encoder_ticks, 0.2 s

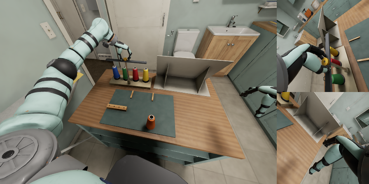R joints 102 95 -92 123 -121 60 -146, 488 -292 233, 0 0 -100, 99 15 0, 81, tips 13 -10 103, 18 89 104, 3 90 105. L joints 79 59 -42 53 128 -95 -15, 642 331 253, -1 1 -100, -62 78 1, 31, tips 13 -18 104, 20 -61 105, 6 -61 105. Torso joints 235. Base. Camera 143 30 557, 61 27 -75, 36 -93 -5
3204,3132,1006,3449,676,2735,382,81,13,-10,103,18,89,104,3,90,105,2946,2721,1565,2650,3504,969,1882,31,13,-18,104,20,-61,105,6,-61,105,235,0,0,2048

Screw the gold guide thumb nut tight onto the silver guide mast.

3204,3131,1006,3448,676,2734,382,81,13,-10,103,18,89,104,3,90,105,2920,2802,1506,2843,3322,1140,2210,31,13,-18,104,20,-61,105,6,-61,105,235,0,0,2048
